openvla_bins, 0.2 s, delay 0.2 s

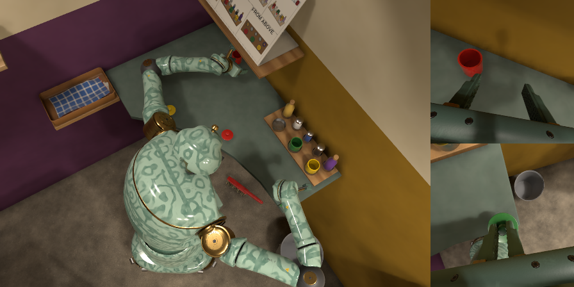R 281 226 1432, 18 29 94, 49 80 -34, 15. L 112 -361 1655, 52 -16 84, 67 69 -28, 70. Base. Camera 1451, 3 -41 -91

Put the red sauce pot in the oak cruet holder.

128 128 128 128 128 128 0 124 107 143 127 124 125 163 128 128 128
